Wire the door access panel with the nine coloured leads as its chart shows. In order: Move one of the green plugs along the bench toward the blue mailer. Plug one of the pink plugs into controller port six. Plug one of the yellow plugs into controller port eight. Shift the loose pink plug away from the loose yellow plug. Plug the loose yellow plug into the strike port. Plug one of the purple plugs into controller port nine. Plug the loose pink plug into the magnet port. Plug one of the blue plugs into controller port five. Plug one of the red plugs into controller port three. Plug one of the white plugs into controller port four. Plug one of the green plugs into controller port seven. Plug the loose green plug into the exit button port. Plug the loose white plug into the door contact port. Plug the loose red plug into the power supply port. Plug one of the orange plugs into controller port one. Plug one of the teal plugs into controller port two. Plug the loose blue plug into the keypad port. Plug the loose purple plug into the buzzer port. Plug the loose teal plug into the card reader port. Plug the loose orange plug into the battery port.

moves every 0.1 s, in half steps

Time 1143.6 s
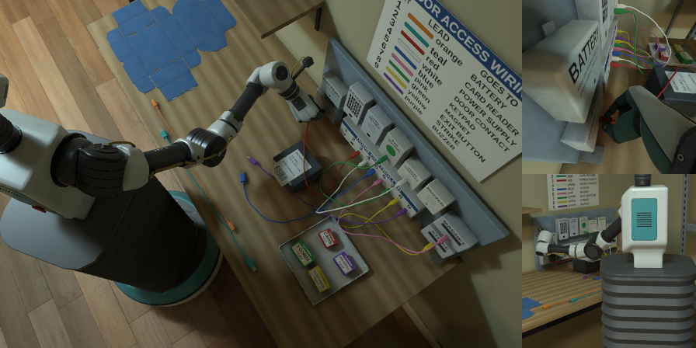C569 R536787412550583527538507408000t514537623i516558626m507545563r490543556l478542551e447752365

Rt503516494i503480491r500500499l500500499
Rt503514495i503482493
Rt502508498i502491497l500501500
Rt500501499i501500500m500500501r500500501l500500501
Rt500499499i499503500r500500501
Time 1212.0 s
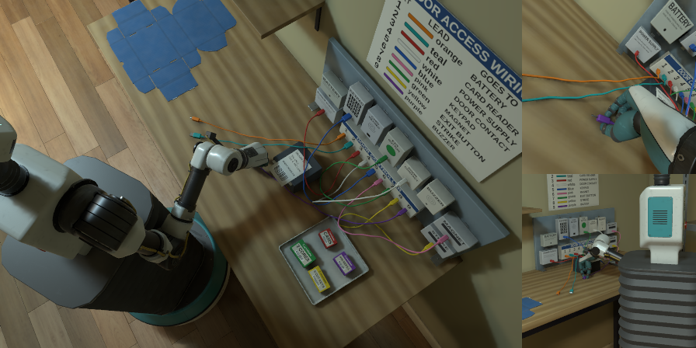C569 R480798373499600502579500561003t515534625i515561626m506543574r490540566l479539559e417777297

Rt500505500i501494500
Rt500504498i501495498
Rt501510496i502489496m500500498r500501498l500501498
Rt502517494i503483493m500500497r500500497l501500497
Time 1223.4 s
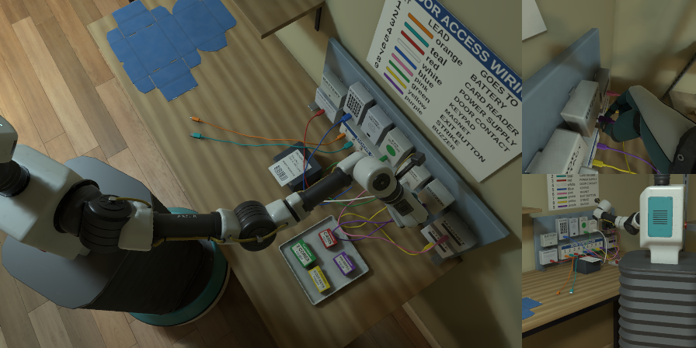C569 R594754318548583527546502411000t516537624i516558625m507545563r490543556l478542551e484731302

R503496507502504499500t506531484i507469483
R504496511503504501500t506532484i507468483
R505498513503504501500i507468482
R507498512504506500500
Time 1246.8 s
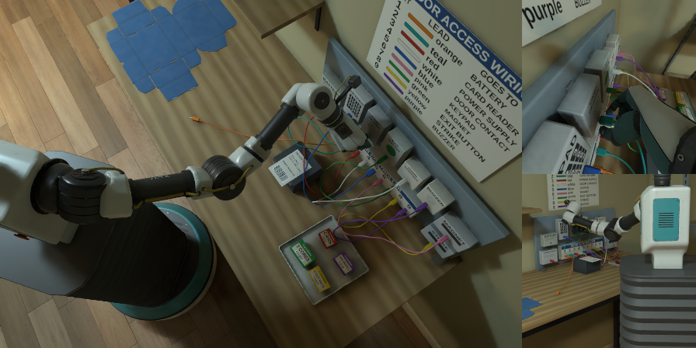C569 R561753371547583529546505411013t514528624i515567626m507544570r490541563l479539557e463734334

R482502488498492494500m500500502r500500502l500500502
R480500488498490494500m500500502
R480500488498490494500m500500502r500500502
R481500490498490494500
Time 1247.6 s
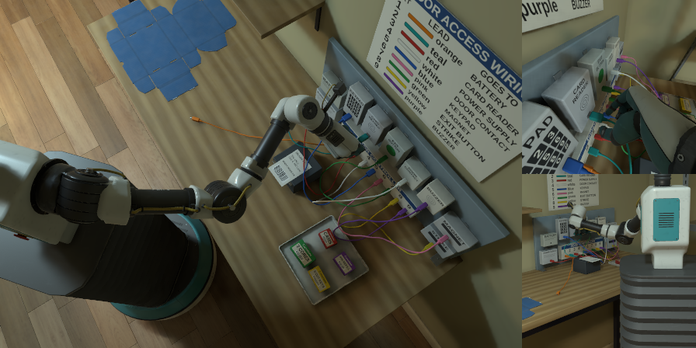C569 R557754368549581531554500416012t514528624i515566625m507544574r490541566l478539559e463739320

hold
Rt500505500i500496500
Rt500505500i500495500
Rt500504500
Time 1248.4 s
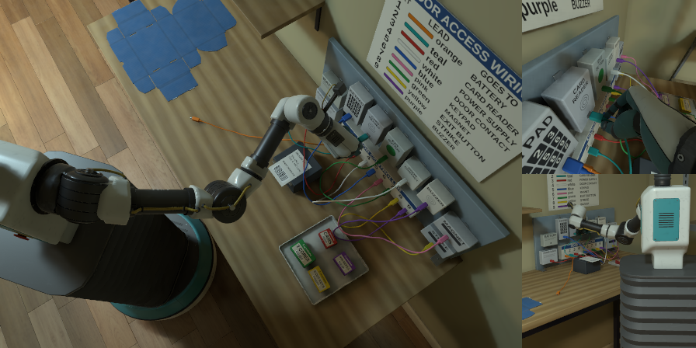C569 R557754368549582531554500416000t515538625i516557626m507544574r490541566l478539559e463739320

Rt500500499
Rt501512496i502488496m500500499r500500499
Rt503525491i505476490m500500497r500500497l501500497
Rt503526490i505476489
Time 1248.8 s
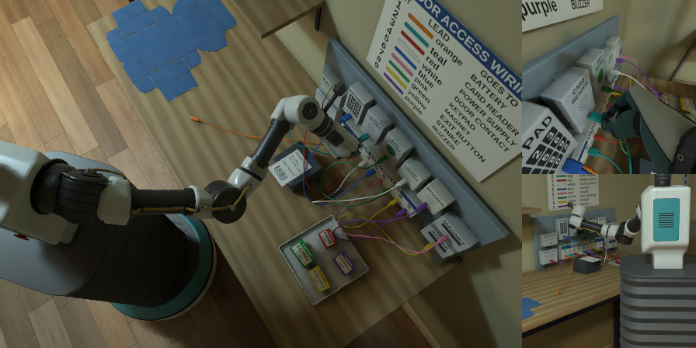C569 R557754368549582531554500416000t515540625i516555626m507544573r490541564l479539558e463739320

Rt502521493i504480492m500500497r500500497
Rt502523491i504477490m500500497r500500497l501500498
R498496501t502521492i504479491m500500497l501500498
Rt502517494i503483493m500500497r500500497l500500498
Rt502520492i503480491m500500497r500500497l500500498
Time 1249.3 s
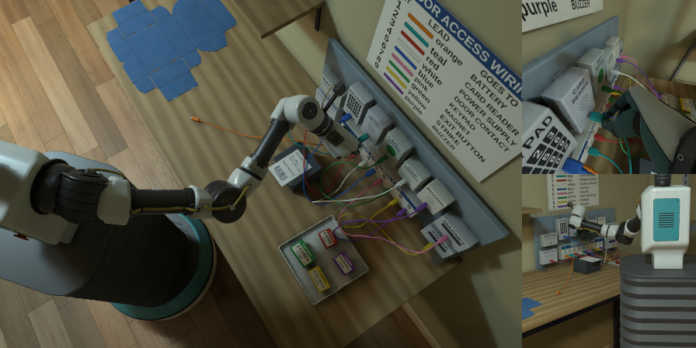C569 R557754368549582531554500416000t514540625i516556626m507544568r490540560l479539555e463739320

R499496503t502518494i503481493m500500497l500500498
R501496504t502520492i502479491m500500497r500501497l500501498
R505494509t502522491i501476490m500500497l500501498
R504498509500500500500t503525489i504473488m500500497
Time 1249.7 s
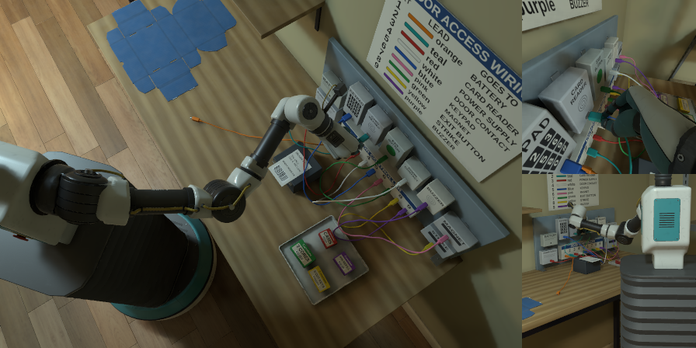C569 R557754368549582531553500415000t515541625i519557627m507544564r490541557l479540552e463739321

R508494516501500497500t502527488i501471486m500501498r499501499l500501499
R508498516500502500500t504529486i505468484
R508498516l500501499
R510498520502500499500r500501499
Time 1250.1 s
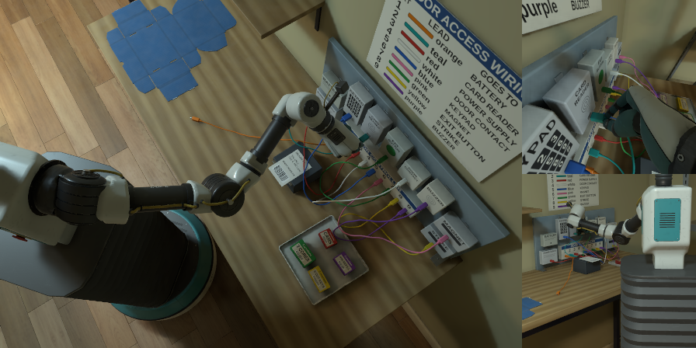C569 R557754368549582529551500414000t512543624i516557627m507545563r490542557l478541551e463739325

R511498522501500497500
R512498525501500497500
R515500527501500497500
hold
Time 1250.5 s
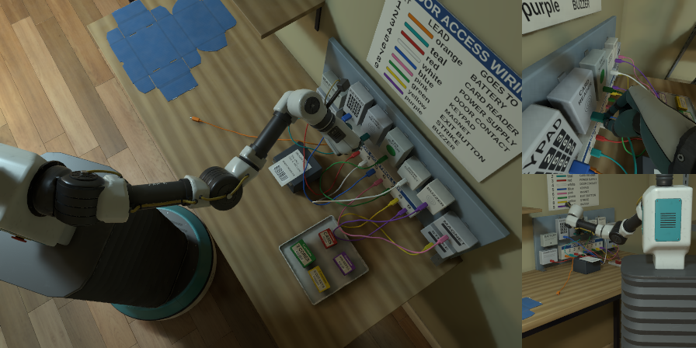C569 R558754369550582527549499413000t511543624i516558627m507545563r490543556l478542551e462738330

hold
hold
R507498512
R504496509
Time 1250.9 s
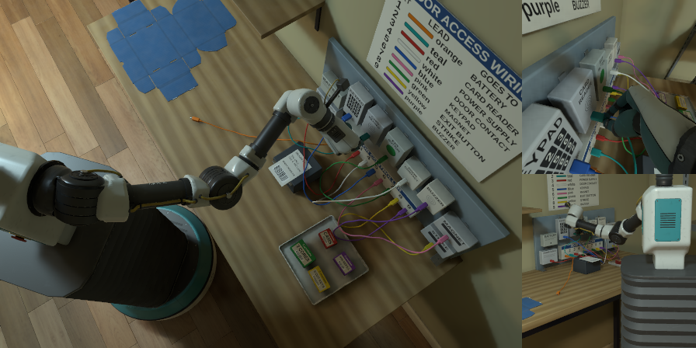C569 R558754370550582528549499413000t512543624i516558627m507545563r490543556l478542551e462738330

R500496504
R496496501502498499500
R493496498
R492496497
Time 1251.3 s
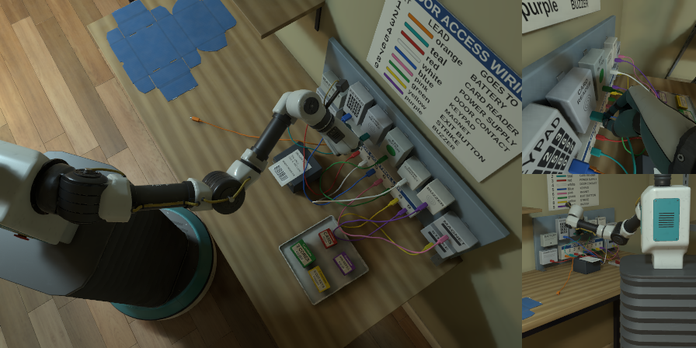C569 R557754369550582528550500413000t513543624i516557627m507545563r490543556l478542551e462739327

R492496497
R492494497
hold
hold
R495494498
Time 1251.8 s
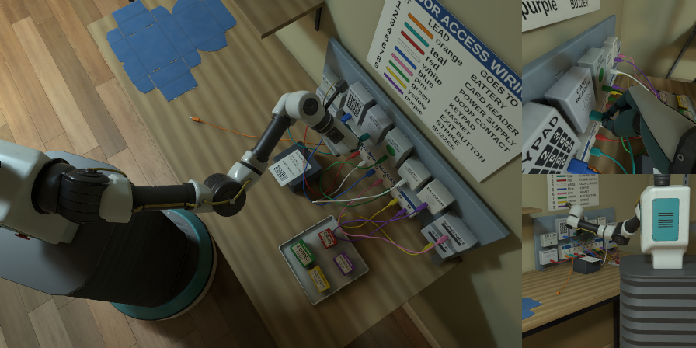C569 R557755369550582529550500413000t515543624i516557627m507545563r490543556l478542551e462739325

hold
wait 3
Rt503521490i505474488m500499502r500500501l500500501
Rt501504497i501491495m500498504r500499504l501498505
Rt500489500i499505498m500497508r500498508l501497506
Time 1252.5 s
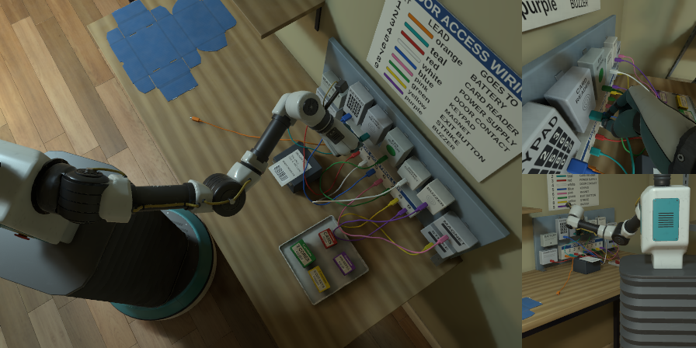C569 R557755369550582529550500413000t516541624i516557626m507544566r490542559l478540553e462739325

Rt499486500i499509499m500499506r500499505l501498507
Rt499485501i499510500
Rt500492500i499507500m500500502r500500502
Rt500498500i500502500m499500502l500500502
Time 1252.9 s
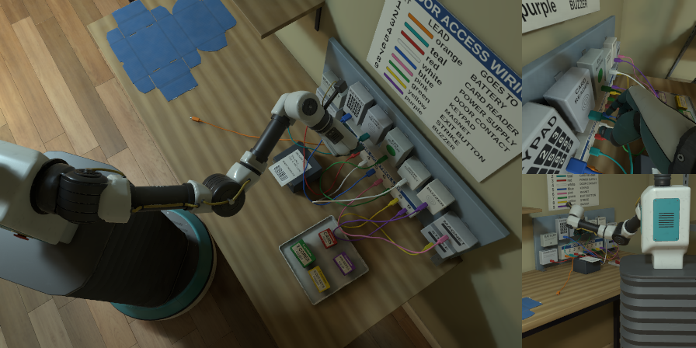C569 R557754369550582529550500413013t515527624i515567625m507543571r490541563l479539559e462739325

Ri500499500r500500502l500500501
R492484495m500500502r500500502
R479466491m500501502
R458450491499498498500r500499501
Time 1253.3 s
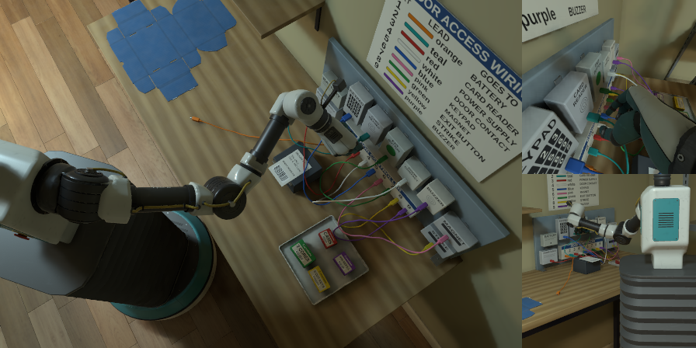C569 R555751368550582529550500413011t515528624i515566625m506543574r490541566l478539560e463739323

R435446497501494497500t500501500i500499500
R406454511503490497500t501505499i501494499
R383468526504484494500t500501500i500499500
R371484537506476493500t501508498i501492498m500500499r500500499l500500499
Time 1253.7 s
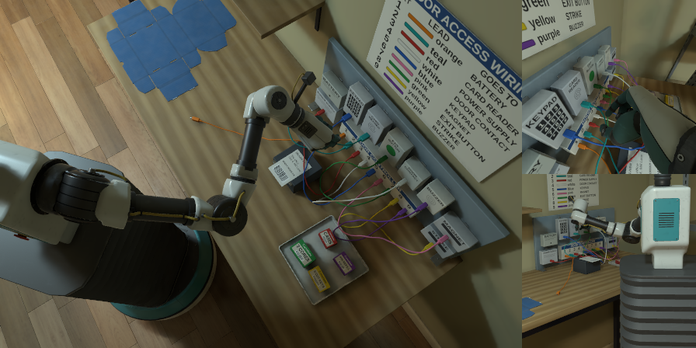C569 R536743371551579535557499418008t515531624i516563625m506544574r490540566l478539560e464739311

R368496542506472493500t500498501i499502501m500500501r500500501l501500500
R367506545505466496500
R371514548504462499500i499504501m500500501r500500501
R373522549504458499500
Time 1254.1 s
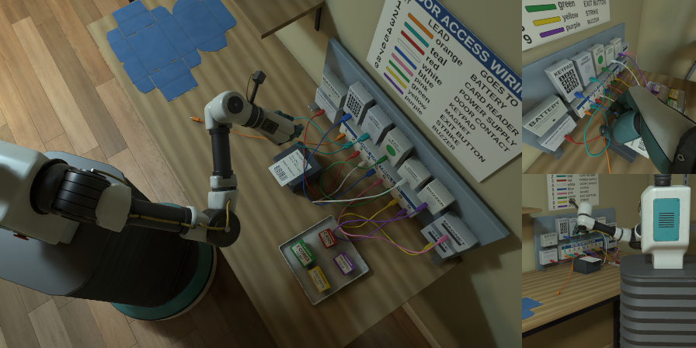C569 R510745380543576548575500434009t515529625i515564626m506543575r490540566l479539560e459746305

R375528548502456499500
R374534546502450499500
R380538544500446500500
R384544543498442501500
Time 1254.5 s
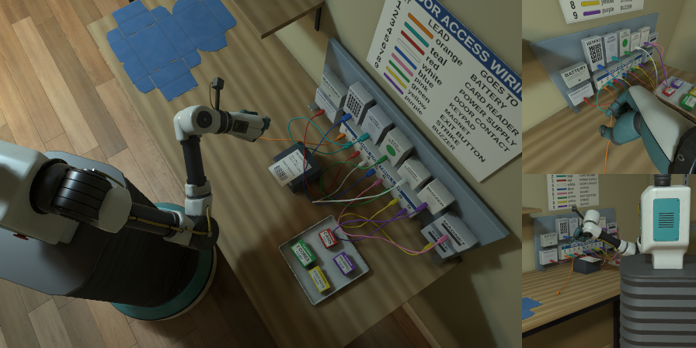C569 R485752389524576561593499463010t515529625i515564625m506543575r490540566l479539560e442762306

R386548544498440501500
R396550540498440501500
R407550538496438500500
R417550536494436500500
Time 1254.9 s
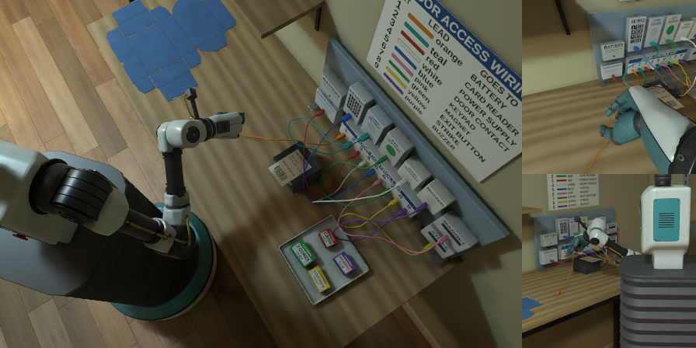C569 R464763397498578563600499505010t515529625i515564625m506543575r490540566l479539560e425771302

R424548536494436500500
R428548534496438500500
R432548535496438500500
R435548536496438500500
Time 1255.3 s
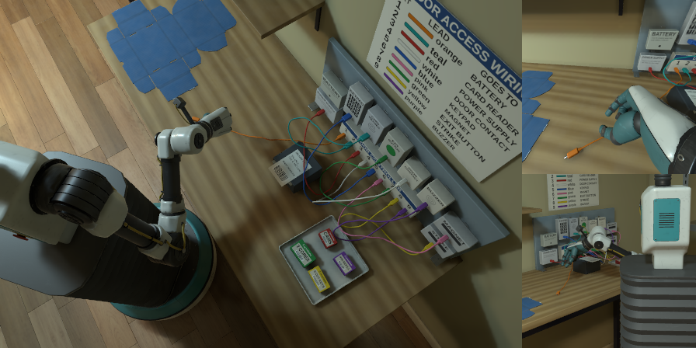C569 R449773404473580554589499546010t515529625i515564625m506543575r490540566l479539560e421772297

R439544536495436498500
R441544536497436497500
R445544534497438497500
R450544532497444499500
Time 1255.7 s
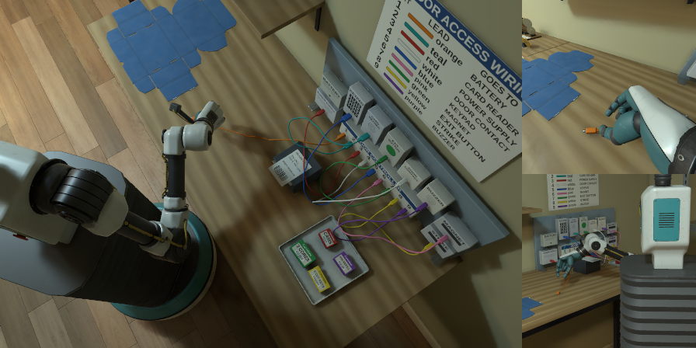C569 R436782410455582536561499579010t515529625i515564625m506543575r490540566l479539560e421772299

R460542528497452499500
R472538522498460501500
R480534516500468500500
R489526511500478500500
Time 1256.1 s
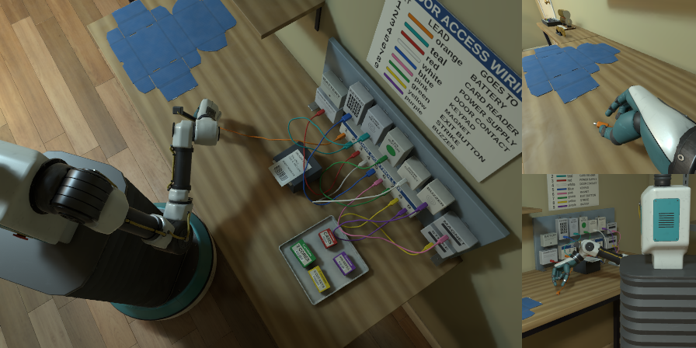C569 R431790413448582523539499592010t515529625i515564625m506543575r490540566l479539560e422773305

R492516507500486500500
R494508502
hold
hold
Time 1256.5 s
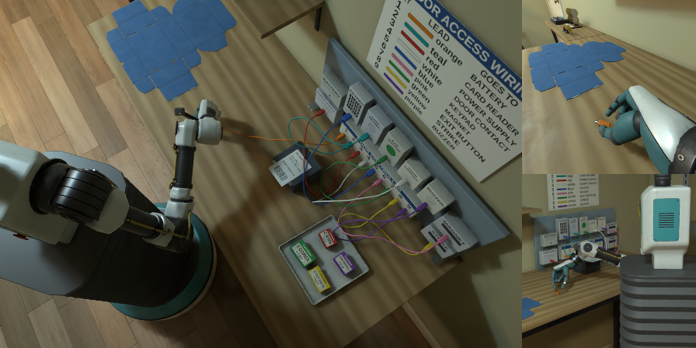C569 R430792414446582520535499594010t515529625i515564625m506543575r490540566l479539560e422773307

hold
R499504503500498500500
R499512503
R500518504
R499520503498500501500
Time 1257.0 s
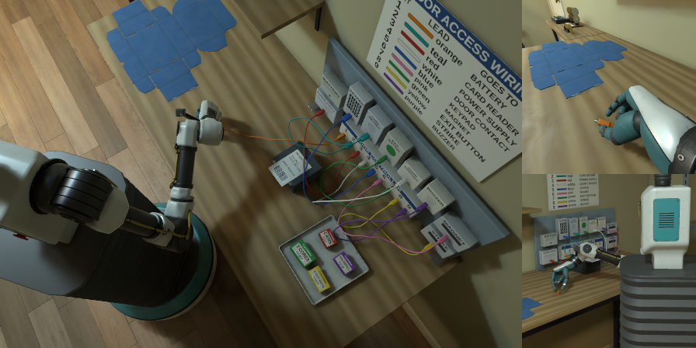C569 R430794414446582520534499594010t515529625i515564625m506543575r490540566l479539560e422773307

R499518503
R498516501
R498510501
R497508499
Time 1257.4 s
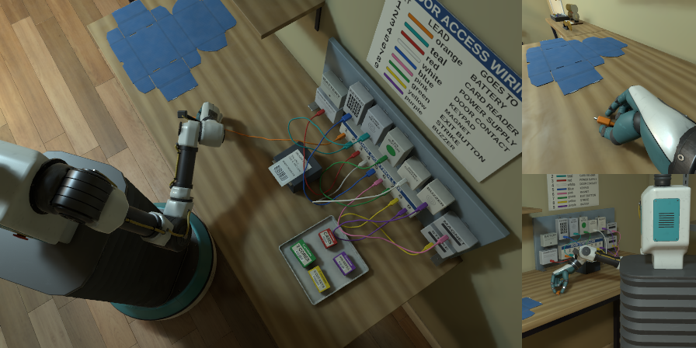C569 R430798414446582519534500594010t515529625i515564625m506543575r490540566l479539560e421773307

hold
hold
Rt499506500i500495500
hold
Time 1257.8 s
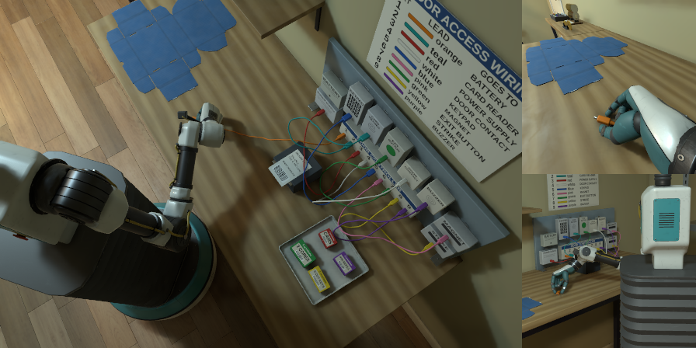C569 R430798414446582519534500594007t516531625i515562626m506543575r490540566l479539560e421773307

Ri500495500
Rt499506500i501494500
Rt499504500i501496500
Rt499508498i501494498m500500499r500500499l500500499
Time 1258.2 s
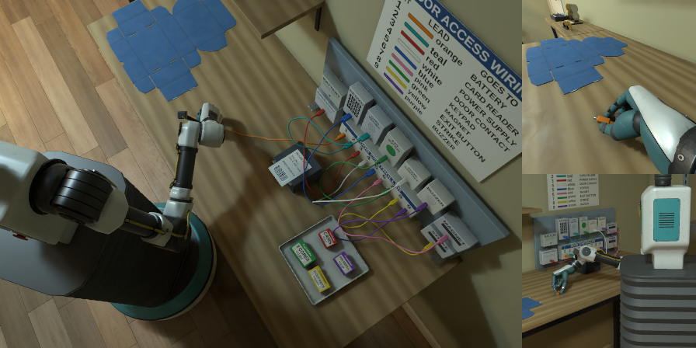C569 R430798414446582519534500594002t516534626i516559626m506543575r490540566l479539560e421773307

Rt500514495i502488495m500500497r500500497l500500498
Rt501519492i503483492l500500497
Ri503484493m500500497r500500497
Rt501519493i503483493m500500497r500500497l501501497
Rt500518494m500500497r500500497
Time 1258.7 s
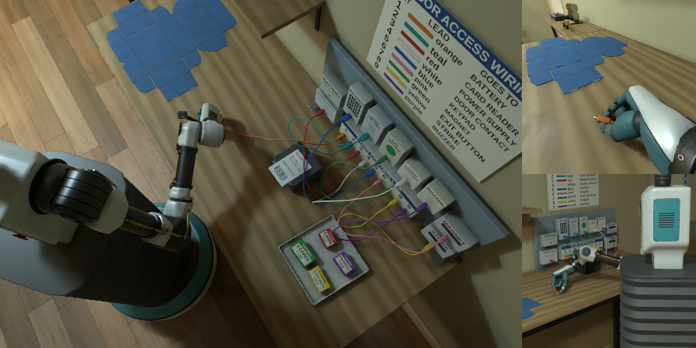C569 R430798414446582519534500594000t517535624i517558625m506544571r490540563l479539556e421773307

Rm500500497r500500497l501501498
Rm500500497r500500497l500500498
hold
R500492500499504498500t502525489i504475489m500500497r500501497l500500498
R504478499499512498500t502528488i504473488m500500497l500501498
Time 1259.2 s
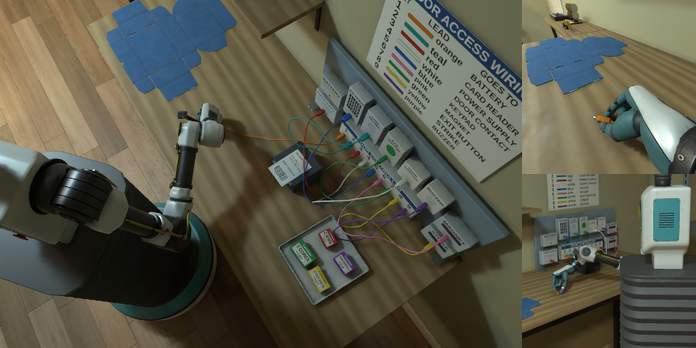C569 R430798414446582519535500594000t516536624i516558625m506544567r490540559l479540553e420773307

R509458496502522499500t502525490i504476490m500500497
R518442491502530499500t501517494i503483493m500500497r499501499
R531432486500540500500t501513496i502487495m500501498l500501499
R543426483501550502500r500501499
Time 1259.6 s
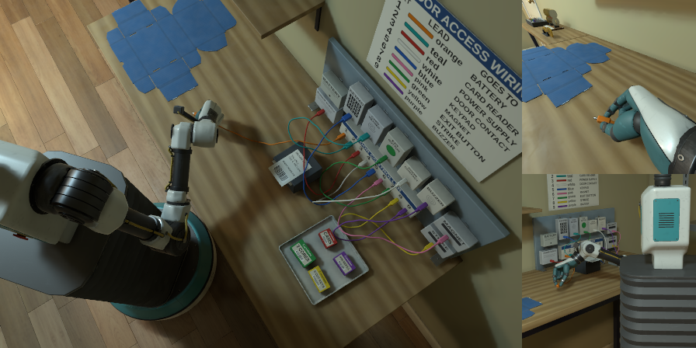C569 R435788413452582530553500585001t516535624i517558626m507544563r490541557l479541552e421773304

R554428484501556502500t502517494i502484494r500501499
R560432483501558502500t502520493i503481493r500502499
R568436482501558502500t502523491i503479491
R576436481501558502500t503525490i504476489
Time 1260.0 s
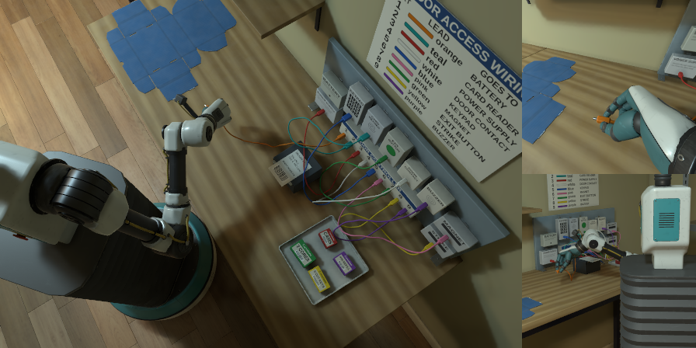C569 R447775410466581547581500558000t516536624i520558626m507545563r490543556l478542551e424772302

R585438482500558504500t504527488i501473486
R592440482500558506500t508527488i499472485
R596444482500558506500i504472486
R599450483501558508500i505473487
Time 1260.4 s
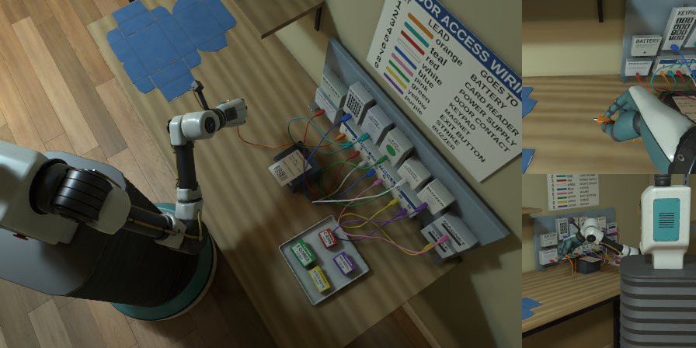C569 R467763406484580558598504522000t516536625i516557625m507545563r490543556l478542551e436766305

R603452484501558508500
R606456485502558510500t503526489i505476489
R604464486502556510500t502527488i505474488
R601472489502556510500t501528488i505473487
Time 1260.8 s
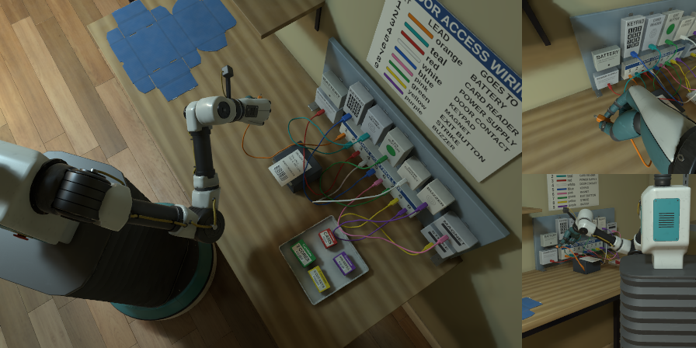C569 R489755403502578562598511482000t519536625i516557625m507545563r490543556l478542551e448758311

R598478492502556510500
R597484497502558512500t501528487
R592496501502556512500
R590506506502556512500
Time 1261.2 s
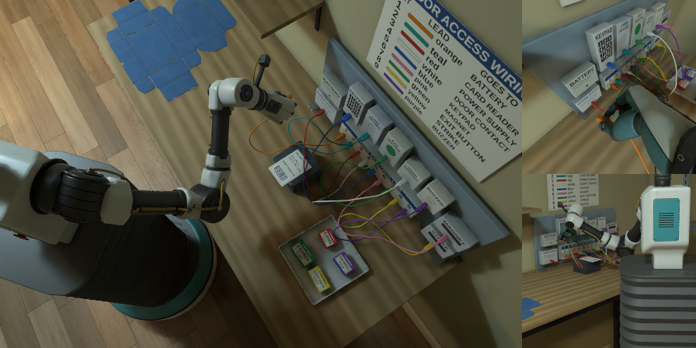C569 R510752402520578559582520446000t518536624i517558626m507545563r490543556l478542551e450754326

R585516510502552510500
R575522516500546506500
R562526517501536504500
R545524517501524502500
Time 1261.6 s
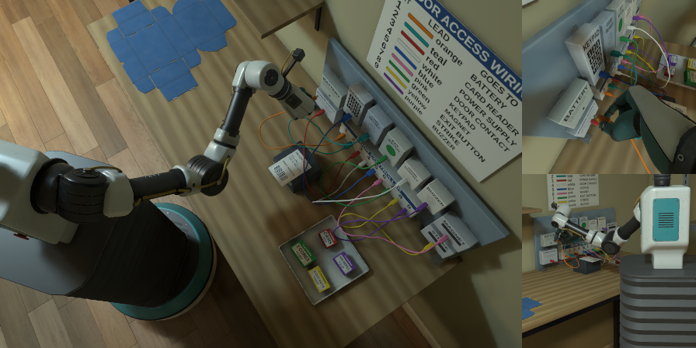C569 R527757405533579551559525423000t518536624i517558626m507545563r490543556l478542551e449747343

R528518513502514499500
R516512509501510497500
R508506505t500524490i504475488
R501500502500502500500t499516494i502483493
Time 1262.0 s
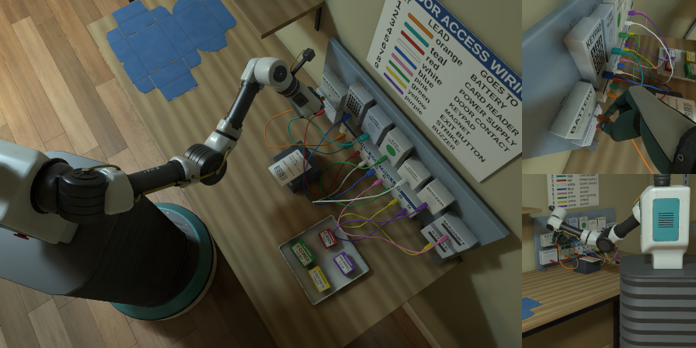C569 R532760407537579549553525419000t518536624i517558626m507545563r490543556l478542551e448744349

Rt499513496i502486495
hold
R497496499
hold
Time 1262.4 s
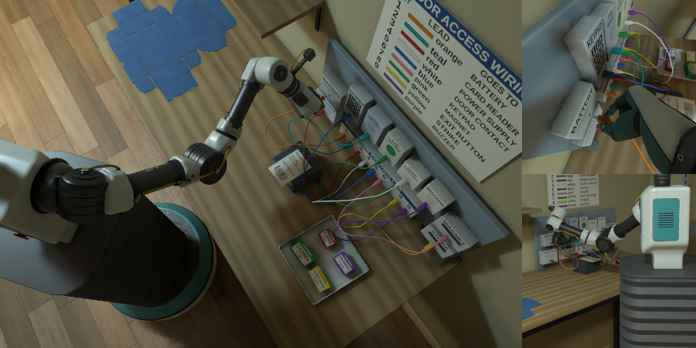C569 R532760407537579549552526419001t517535625i517558626m507545563r490543556l478542551e448744349

hold
hold
R501498497498498501500
R506498498497496503500
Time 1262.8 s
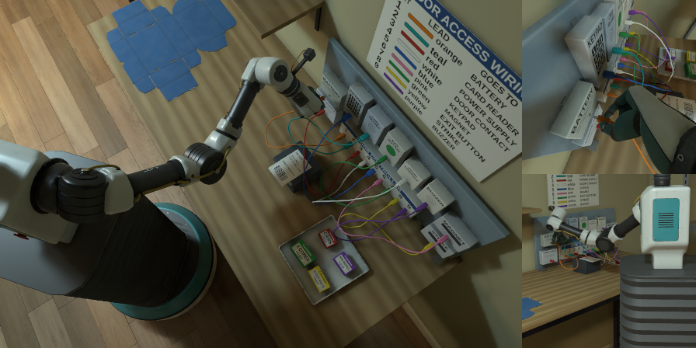C569 R532761407536580549553525419001t517535625i517558626m507545563r490543556l478542551e448744349

R508498499498494505500
R506496500
R507498502
R506496504
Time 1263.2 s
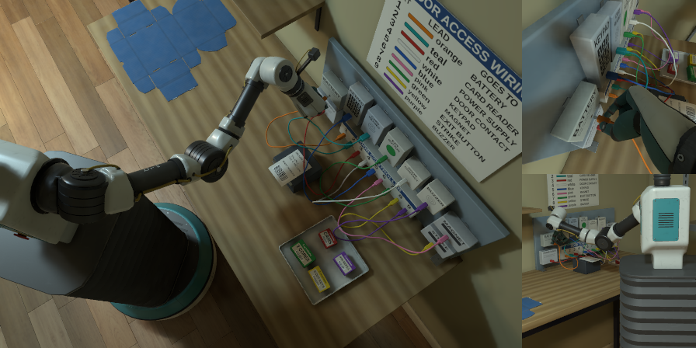C569 R534761407533581548554526420001t517535625i517558626m507545563r490543556l478542551e450742350

R504496505500502500500
R504496505501502502500
R505494507501504502500
R505494507503506503500t502517494i502483493
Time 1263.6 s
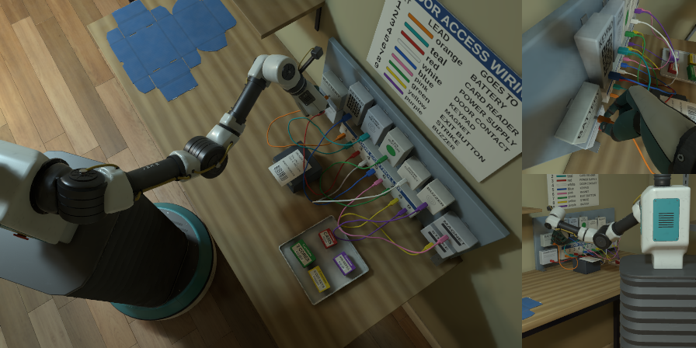C569 R536761408533581548553526419001t515535625i516558626m507545563r490543556l478542551e450739353

R505494507t503519493i503480492
Rt504522491i504478490
R501496504t505525490i505476489
Rt505527489i505473487
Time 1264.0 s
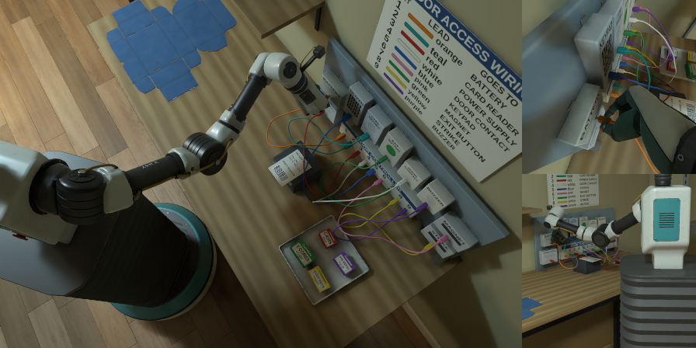C569 R536761408533581548551528418000t515536624i516558626m507545563r490543556l478542551e450738354

Rt506528488i506472486
hold
R502496506t506533484i507467482
R505496509502502499500t506534483i507466481
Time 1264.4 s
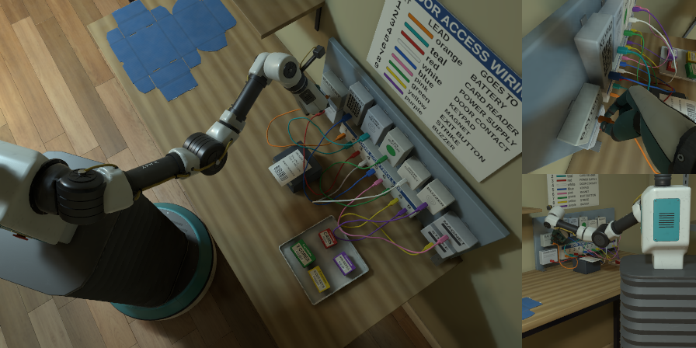C569 R536761408533581548551528418000t515536624i516558625m507545563r490543556l478542551e450738354

R509496512503504501500t507535482
R509496513503506503500i508465480
R511496517503506503500
R512498519505506502500
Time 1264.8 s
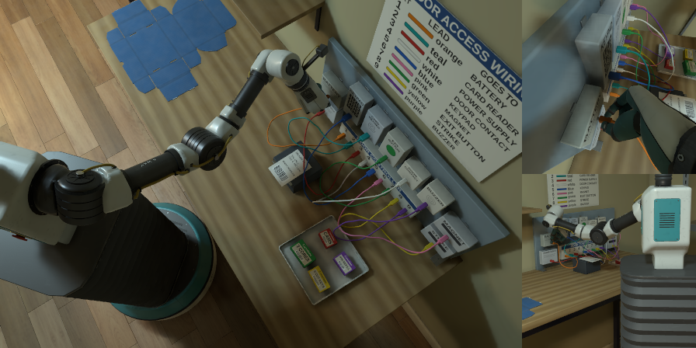C569 R537760409533582547546530416000t514537624i516558626m507545563r490543556l478542551e450734357

R512498519t506534482
hold
R508500516502500499500
hold
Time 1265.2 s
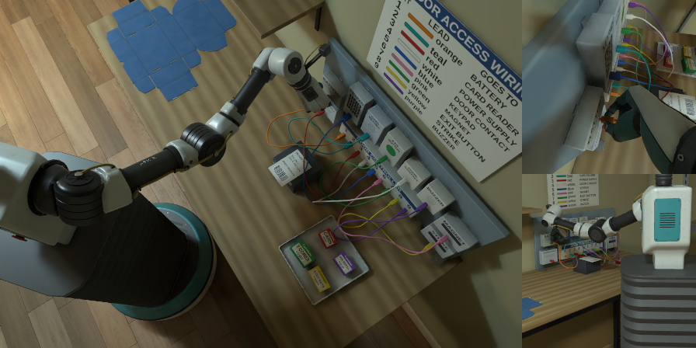C569 R538760409533582547544531416000t509539623i516559626m507545563r490543556l478542551e450732359

R504498516
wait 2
R504500516t511533482i508461478
R505500518504498499500t511535481i509459476
R503500520
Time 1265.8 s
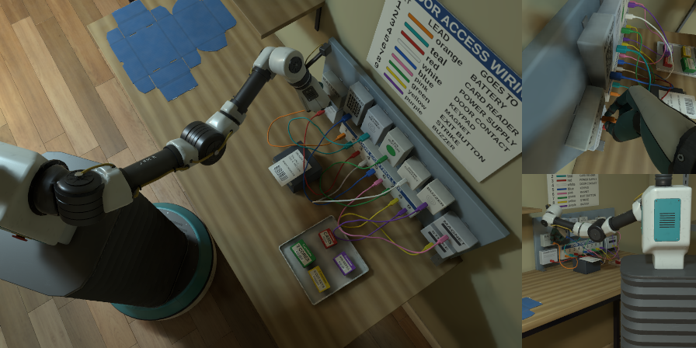C569 R538760410533582547544531416000t508541622i515560626m507545563r490543556l478542551e450731359

hold
R503502520502500499500
R503502520
R503502520504498500500
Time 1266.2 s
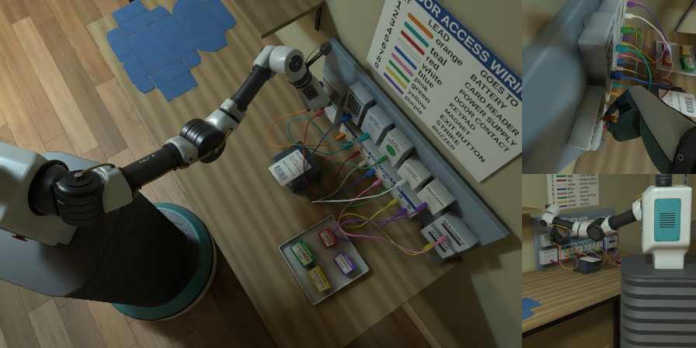C569 R538760410534582547542531415000t506543621i515562626m507545563r490543556l478542551e450730361

hold
hold
hold
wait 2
R503500520502498499500
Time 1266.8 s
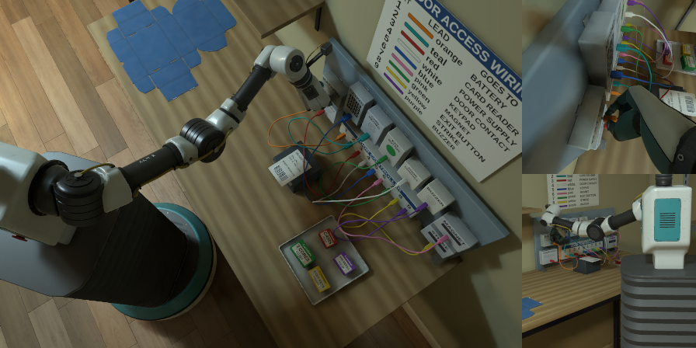C569 R538760411533582547542532415000t506544621i515563626m507545563r490543556l478542551e450730360

R502500523t514533481i510455473
R502502523504498499500i510454473
R502502523504498500500t514532481
R502502523504500500500
